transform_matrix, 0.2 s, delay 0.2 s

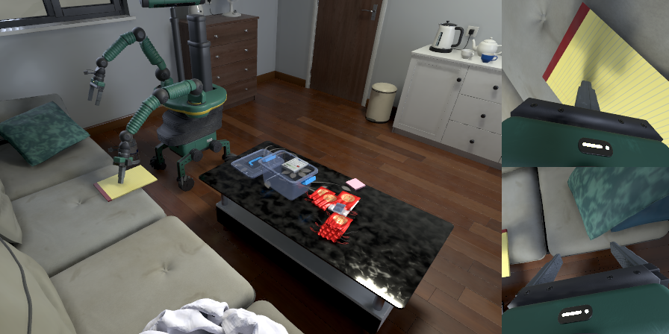R 574 -255 414, 45 0 -89, 0 -100 0, 110. L 740 344 143, 43 21 -88, -78 -40 -48, 0. Base. Camera 1260 1930 1238, -59 -59 -55, -71 71 0
right matrix: 0.891 0.001 0.454 0.574 0.000 -1.000 0.002 -0.255 0.454 -0.001 -0.891 0.414; gripper: 0.110
left matrix: 0.449 -0.781 0.433 0.740 -0.893 -0.396 0.213 0.344 0.005 -0.483 -0.876 0.143; gripper: 0.000
base: 0.000 0.000 0.000

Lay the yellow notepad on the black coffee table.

right matrix: 0.892 0.001 0.452 0.574 0.000 -1.000 0.001 -0.255 0.452 -0.001 -0.892 0.413
left matrix: 0.503 -0.757 0.417 0.738 -0.864 -0.443 0.238 0.346 0.004 -0.481 -0.877 0.148
